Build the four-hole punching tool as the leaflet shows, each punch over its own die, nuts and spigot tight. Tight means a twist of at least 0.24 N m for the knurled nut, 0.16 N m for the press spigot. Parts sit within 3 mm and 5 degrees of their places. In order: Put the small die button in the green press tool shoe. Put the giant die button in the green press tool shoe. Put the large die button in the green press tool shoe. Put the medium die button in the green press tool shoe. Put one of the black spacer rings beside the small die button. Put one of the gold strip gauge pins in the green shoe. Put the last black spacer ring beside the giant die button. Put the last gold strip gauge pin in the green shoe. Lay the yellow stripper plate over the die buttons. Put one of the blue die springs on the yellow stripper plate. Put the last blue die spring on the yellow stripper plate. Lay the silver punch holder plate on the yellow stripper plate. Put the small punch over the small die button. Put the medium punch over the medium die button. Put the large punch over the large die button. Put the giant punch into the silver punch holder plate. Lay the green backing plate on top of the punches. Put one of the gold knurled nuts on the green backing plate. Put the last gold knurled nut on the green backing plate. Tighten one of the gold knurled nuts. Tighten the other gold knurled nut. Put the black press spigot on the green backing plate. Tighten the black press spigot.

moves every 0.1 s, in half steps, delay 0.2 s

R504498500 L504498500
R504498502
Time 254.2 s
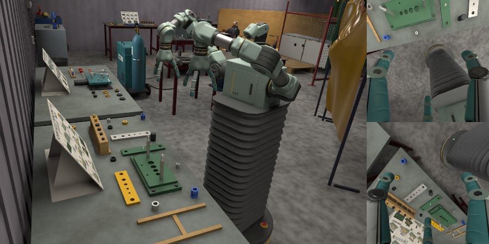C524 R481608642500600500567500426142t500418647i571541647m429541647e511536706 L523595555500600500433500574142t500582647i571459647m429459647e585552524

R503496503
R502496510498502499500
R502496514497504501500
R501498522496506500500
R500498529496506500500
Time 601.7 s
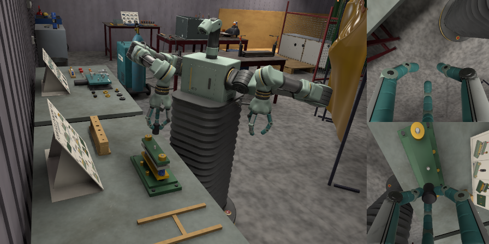C524 R482632527490599496404491527023t500482646i520511646m484509646e457568591 L588629528500600499465500594044t500530647i526485646m474485647e654590544

R506542482
R502528497497498500500
hold
Ri476487486m523490486
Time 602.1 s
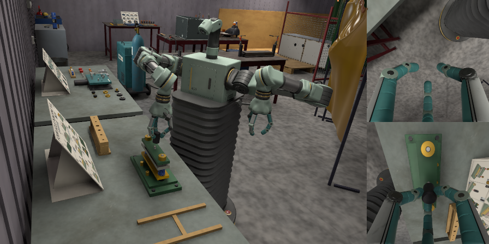C524 R484639519490599497401491514023t500482646i520511646m484509646e462574587 L588629528500600500465500594044t500530647i526485646m474485647e654590544

hold
hold
hold
R499502504497500500500
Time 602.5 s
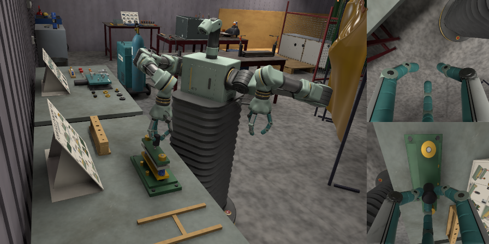C524 R484640519490599496401491514023t500482646i520511646m484509646e461574587 L588629528500600499465500594044t500530647i526485646m474485647e654590544

R498506506493500500500
R497508508493500500500
R500506507
R499502504
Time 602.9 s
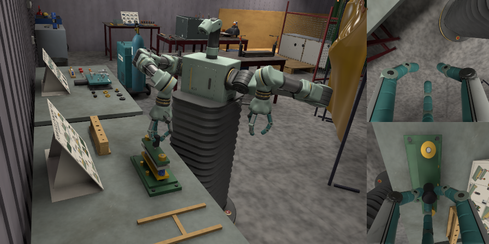C524 R483642519490599493401491514023t500482646i520511646m484509646e459575588 L588629528500600500465500594044t500530647i525485646m474485647e654590544

R496500502
R493502500
R493502500501500496500
R491502498503500492500
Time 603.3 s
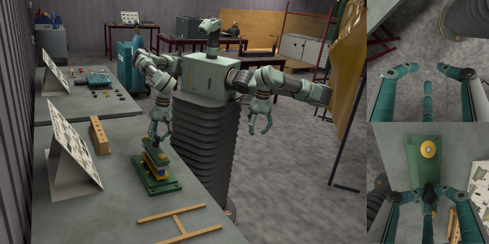C524 R483642519490599492401491514023t500483645i520511646m484509646e459575588 L589629528500600499465500594044t500530647i526485646m474485647e654590544

R490504500505500486500t501516492i476488486m523491487
R490506500508500483500
R493510500508500483500
R500496503498500503500
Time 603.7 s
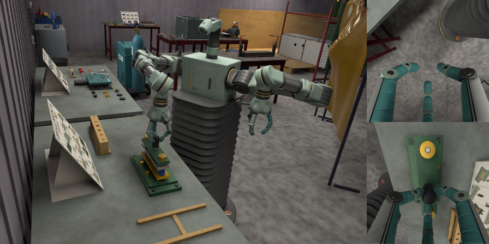C524 R482642519497600495401498514023t500483645i520511646m484509645e458577588 L589629528500600499465500594044t500530647i526485646m474485647e654590544

hold
hold
hold
hold
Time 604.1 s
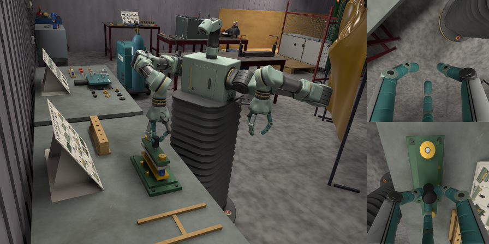C524 R482642519496600495401497514023t500483645i520511646m485510645e458576588 L588629528500600500465500594044t500530647i526485646m474485647e654590544

hold
R499498504502500501500
R499498502512500501500
R500496497520500503500
R501498496522500504500
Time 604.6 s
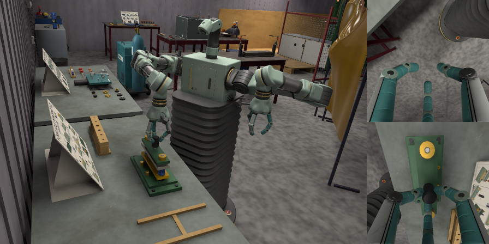C524 R482642519495600495401496514023t500483645i520511646m485510645e460576587 L588629528500600499465500594044t500530647i526485646m474485647e654590544

R502498497516500505500t501515492i475488485
R502500504509500504500t501515492m522490487
R500500510502500501500t501515493
R496502515492500497500
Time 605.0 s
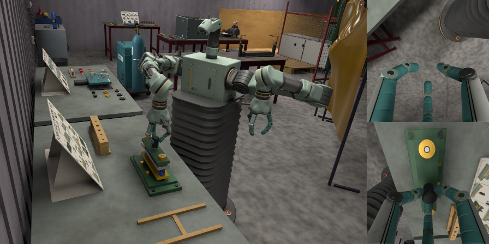C524 R482642518493599508401492513023t500483645i520511646m485510645e470578583 L589629528500600500465500594044t500530647i525485646m474485647e654590544

R495502514482500494500
R494502511479500491500
R498502509482500491500
R500504507489500494500t501515493i474488485
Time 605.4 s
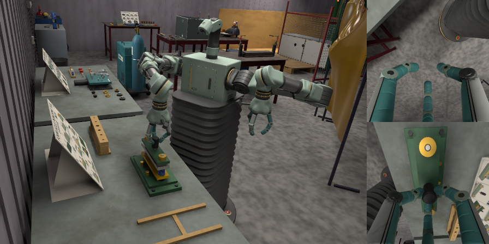C524 R482643519495600502401495513023t500483646i520511646m484510645e461577586 L588629528500600499465500594044t500530647i525485646m474485647e654590544

R501502506t501515493m522491488
Rt501515493
Rt501515492
R500500503t501515493
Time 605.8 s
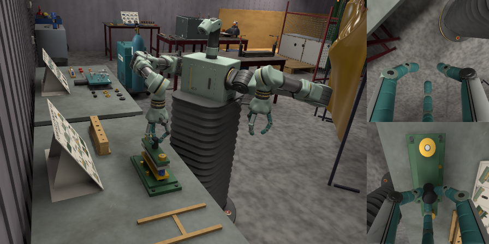C524 R482644520498600496401499513023t500483645i520511646m484510646e457578588 L588629528500600499465500594044t500530647i526485646m474485647e654590544

Rt501514493
Rt501514493
R500500503500512500500t501514493
R500500503500554500500t501514493
R500500500500598500500t501514493
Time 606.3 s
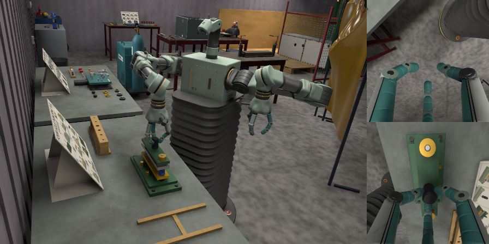C524 R482644520498600496401499515023t500483645i520511646m484510646e458578588 L588629528500600499465500594044t500530647i525485646m474485647e654590544

R500500500499628502500t501514493
R498498499499640502500t501514493
R498498499499644502500t501514493i474488485
R497498498500644500500t501514493
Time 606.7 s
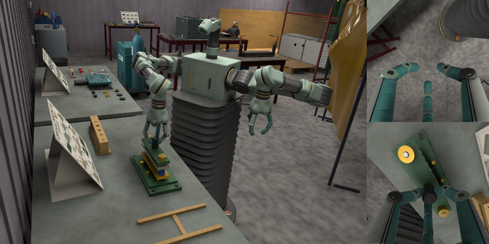C524 R482644519496600498432498574023t500483645i520511646m484510646e460578587 L589629528500600499465500594044t500530647i526485646m474485647e654590544

R496498499500642500500t501514493
R494498501500642500500t501514494
R495498504499642502500t502514494
R495498504499642502500t502514494
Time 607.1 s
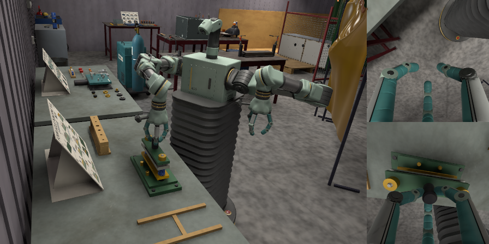C524 R482644518496600502513498599023t500483645i520511646m484510646e463580585 L588629528500600499465500594044t500530647i526485646m474485647e654590544

R494498505500640500500t502514493e507522490
R494498505500640500500t502514493
R494498508500642500500t502514493
R494498508502642501500t502514493
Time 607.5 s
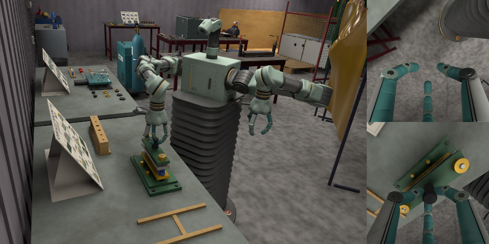C524 R481644518499600504584499554023t500483646i520511646m484510646e463583584 L588629528500600499465500594044t500530647i525485646m474485647e654590544

R496498509500642500500t502514493
R497498508500642500500t502513493
R498498509500642500500t502513493
R498498509501642498500t502513493
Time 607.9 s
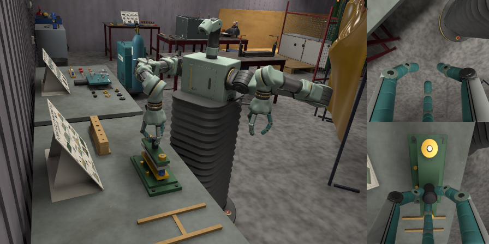C524 R480644519502600504595499470023t500483646i520512646m484510646e460584585 L588629528500600499465500594044t500530647i525485646m474485647e654590544

R500498510501642498500t502513494m522491488
R500498510500630500500t502513494
R500498507500588500500t502513494
R501498506500544500500t502513494
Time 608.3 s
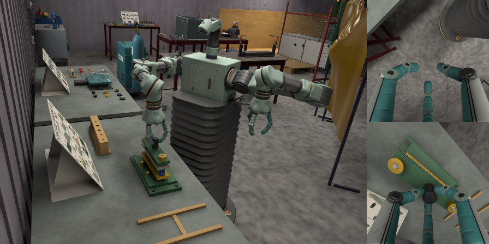C524 R480644519505600501540499408023t500483645i520511646m484510646e456587587 L588629528500600499465500594044t500530647i525485646m474485647e654590544

Rt502513494
Rt502513494
Rt502513494
Rt501509496i480491490m516494492
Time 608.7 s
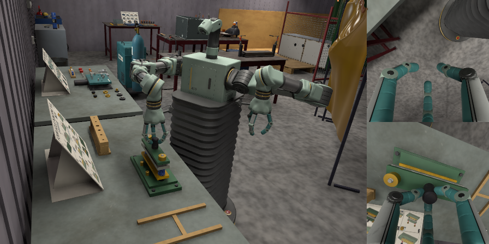C524 R480644519505600500521499402023t500483646i520511646m484510646e456587587 L588629528500600499465500594044t500530647i526485646m474485647e654590544

R499500504500496500500t500503499i494497498m505498498
R499500504500484500500t500499500i501500500m499500500
R500500503500446500500t500498500i502501500m498501500
R500500503500404500500t500496500i502501500m498502500
R503498502500376500500t500494500i503502500m496503500
R503498502500364500500t500493500i504502500m495503500
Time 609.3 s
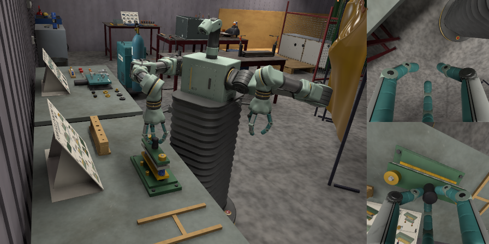C524 R480644519504600501540499408028t500481646i522513646m482511646e457586586 L588629528500600499465500594044t500530647i525485646m474485647e654590544

R503496502500360500500i502501500
R502496501500358500500i499500500
R500496503500360500500t500498500
R500498503500360500500i499499500
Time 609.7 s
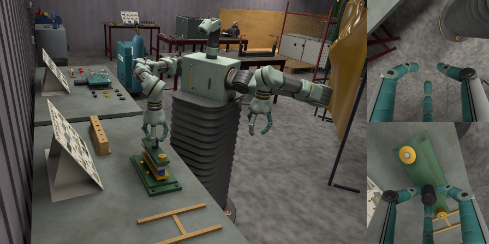C524 R481644519502600504594499467039t500474646i525515646m477514646e461584585 L588629528500600499465500594044t500530647i526485646m474485647e654590544

R500498503500360500500
R500498503500358500500
R499498504500358500500e505500496
R499496504500360500500
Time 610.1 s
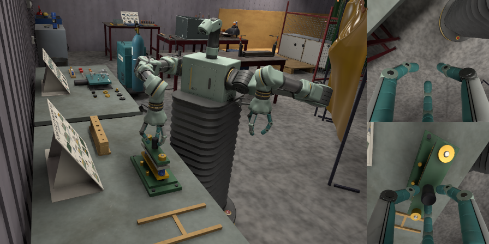C524 R481644519498600505586499550039t500472646i524514646m477514646e463581585 L588629528500600499465500594044t500530647i526485646m474485647e654590544

R501496506500360500500
R501496506500360500500
R501496506500358500500
R498498506500360500500
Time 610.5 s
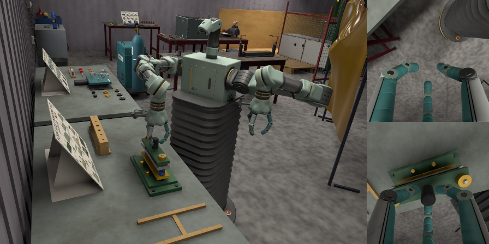C524 R481644519495600502517499598039t500472646i524514646m477514646e461580585 L588629528500600499465500594044t500530647i526485646m474485647e654590544

R498498506500360500500
R498498506500360500500
R499496504500360500500
R501496506500360500500
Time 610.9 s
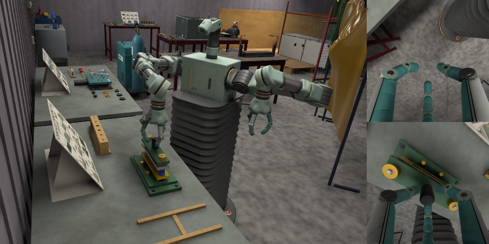C524 R481644519495600498436498577039t500472646i524514646m477514646e459578587 L588629528500600499465500594044t500530647i525485646m474485647e654590544

R499496504500360500500
R499498504500358500500
R499498504501358498500
R499498504501360498500
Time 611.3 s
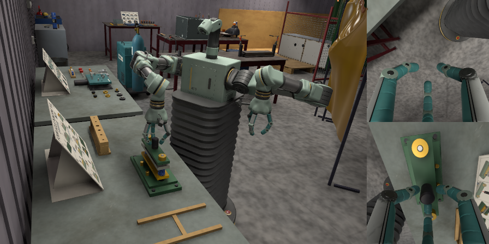C524 R481644519498600495400498501039t500472646i524514646m477514646e457577588 L588629528500600499465500594044t500530647i525485646m474485647e654590544

R498498503500360500500
R498498503500370500500
R498498503500412500500
R500498503500456500500
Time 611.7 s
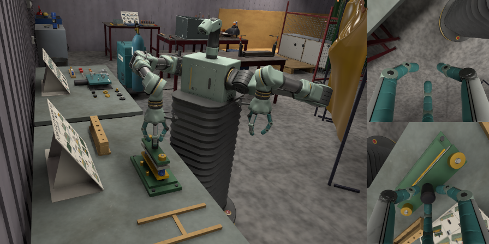C524 R481644519503600496434499425039t500472646i524514646m477514646e457577588 L588629528500600499465500594044t500530647i526485646m474485647e654590544

hold
hold
hold
hold
